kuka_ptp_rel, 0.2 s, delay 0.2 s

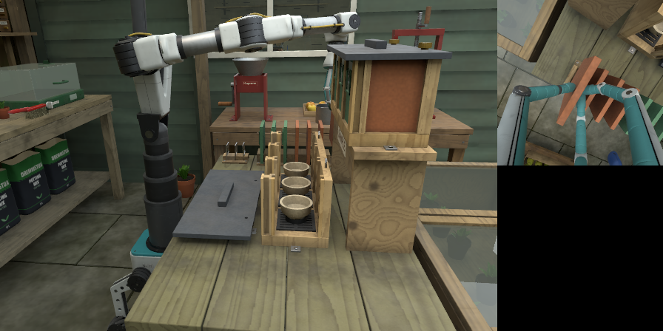R joints 103 0 -102 30 -83 98 30, 711 -17 218, 0 -17 -98, -100 3 0, 6, tips 0 -15 198, 5 4 196, -4 4 197. Torso joints 338. Base. Camera 525 -1364 500, -10 93 -36, 100 9 -2

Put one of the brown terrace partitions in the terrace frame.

PTP_REL {A1 3.24, A2 6.51, A3 1.53, A4 9.86, A5 0.82, A6 1.48, A7 -2.44}
GRIP(8.5)
SET_index({index_x 0.9, index_y -0.6, index_z 0.4})
SET_middle({middle_x -1.1, middle_y -0.5, middle_z 0.2})
